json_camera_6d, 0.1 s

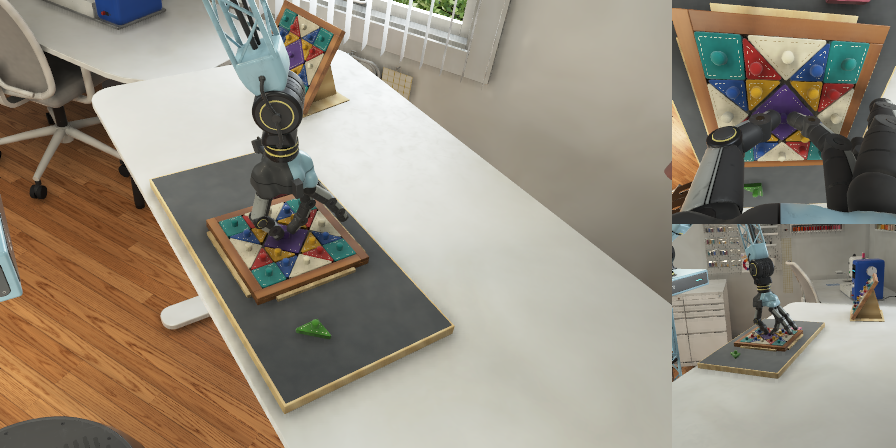R -97 5 1144, -2 73 68, 86 -34 39, 7, tips 0 -16 176, 30 114 166, 0 14 178, -30 111 167. Base. Camera 822, 8 -75 -65
{"arm": {"position": [-0.097, 0.005, 1.144], "rotation": [-0.516, -0.593, 0.618, 0.856, -0.337, 0.391], "gripper": 0.007, "thumb": [0.000, -0.016, 0.176], "index": [0.030, 0.114, 0.166], "middle": [0.000, 0.014, 0.178], "ring": [-0.030, 0.111, 0.167]}, "base": [0.000, 0.000, 0.000]}

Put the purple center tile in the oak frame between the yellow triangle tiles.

{"arm": {"position": [-0.099, 0.005, 1.144], "rotation": [-0.516, -0.593, 0.618, 0.856, -0.338, 0.391], "gripper": 0.004, "thumb": [0.000, -0.015, 0.176], "index": [0.030, 0.114, 0.166], "middle": [0.000, 0.012, 0.177], "ring": [-0.030, 0.111, 0.167]}, "base": [0.000, 0.000, 0.000]}
